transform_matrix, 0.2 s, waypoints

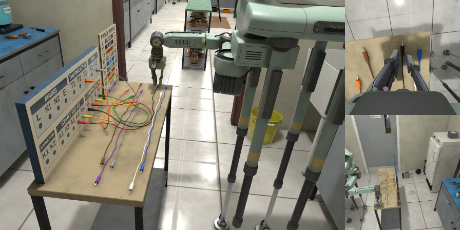R 560 -398 817, -2 -14 -99, -99 12 0, 18. Base. Camera 363 1019 1410, 6 -87 -49, -99 -10 4
matrix: -0.119 -0.993 -0.017 0.560 -0.983 0.120 -0.138 -0.398 0.139 0.000 -0.990 0.817; gripper: 0.018
base: 0.000 0.000 0.000

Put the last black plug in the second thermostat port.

matrix: -0.116 -0.993 -0.014 0.560 -0.984 0.116 -0.137 -0.398 0.138 -0.002 -0.990 0.803
